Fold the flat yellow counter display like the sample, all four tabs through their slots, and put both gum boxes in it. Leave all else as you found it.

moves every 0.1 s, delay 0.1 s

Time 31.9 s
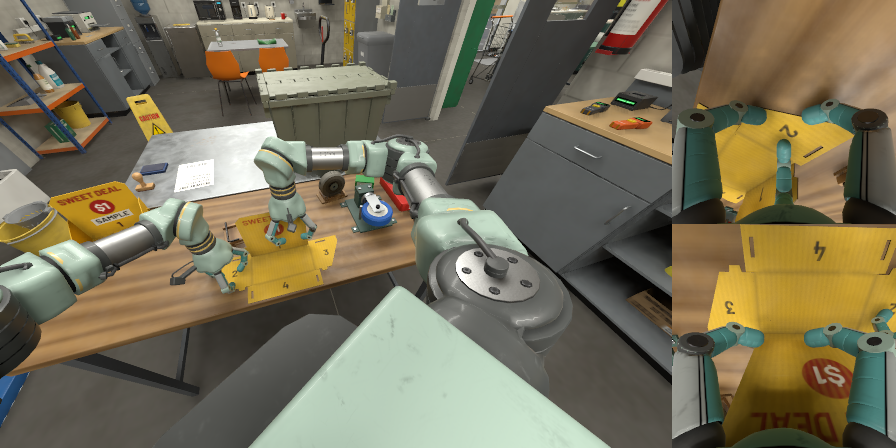C547 R470620355501600493403503523048t500468633i528516633m472516633e539565363 L427640333512599498401512512044t500531633i525485633m475485633e403559269 E455547

L504497503
L503495502
L503492502502501497500t500497500
L502490501505501495500t500496499
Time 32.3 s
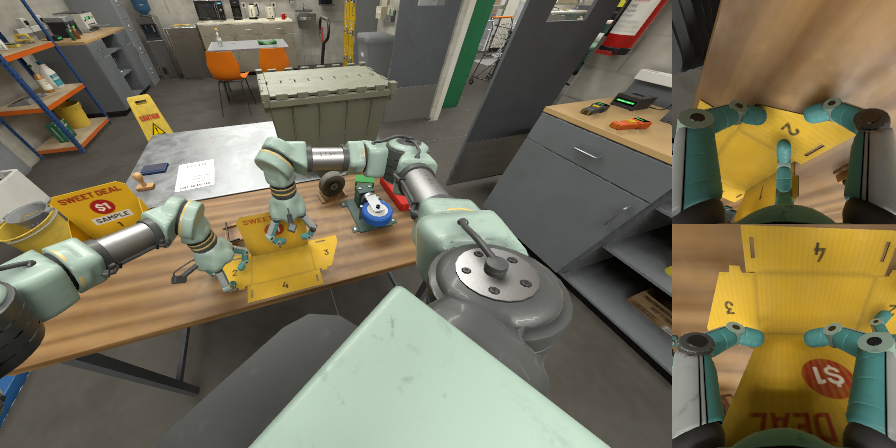C547 R470620355501600493403502523048t500468633i528516633m472516633e539566363 L428639333512599498401512512044t500532634i525485633m475485633e403559269 E455547

L503487501508501491500t500495499
L503486500511501489500t500494498
L504484500512500487500
L505483500513500485500
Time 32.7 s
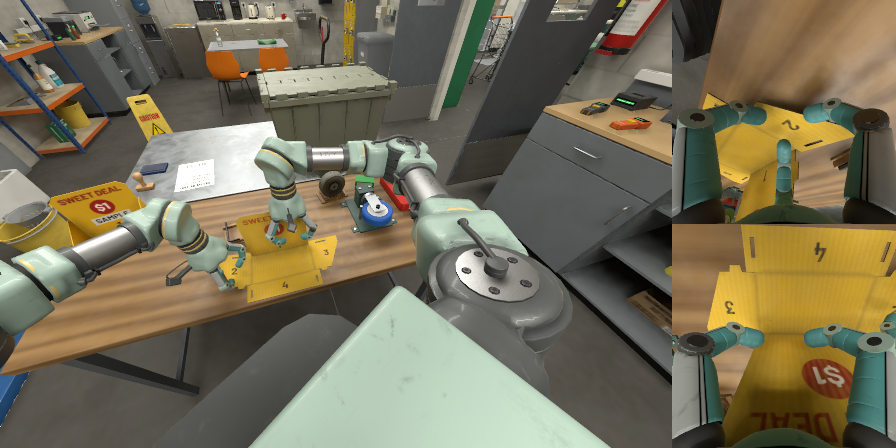C547 R470620355501600493403502523048t500468633i528516633m472516633e539566363 L428635333520598507403519513044t500532634i525485633m475485633e398559265 E455547

L506483501513500485500t500494498
L507484501514500484500
L508485501514500485500t500495498
L508486500514500485500
